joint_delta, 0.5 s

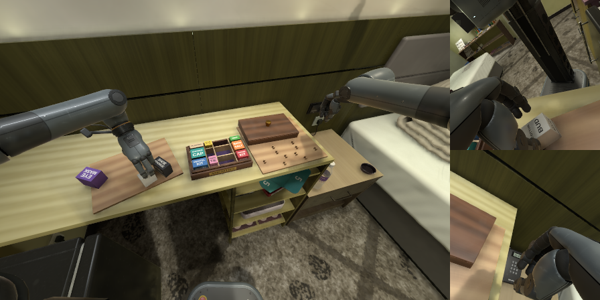R joints 86 72 -99 72 96 -38 21, 730 -420 141, -1 1 -100, 100 0 -1, 13, tips 17 32 124, 25 62 125, 6 62 124, -13 40 66. L joints 60 78 -63 96 127 -91 -104, 480 298 85, -1 -1 -100, 69 73 -1, 43, tips 17 -17 124, 26 -76 125, 6 -77 125, -13 -40 67. Torso joints 665. Base. Camera 131 1 559, 69 1 -73, 2 -100 0

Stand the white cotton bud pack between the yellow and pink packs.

R500500499503497502504499t500500500i500500500m500500500r500500500 L498502483503495521487500t500500500i500500500m500500500r500500499 T501 B500500500
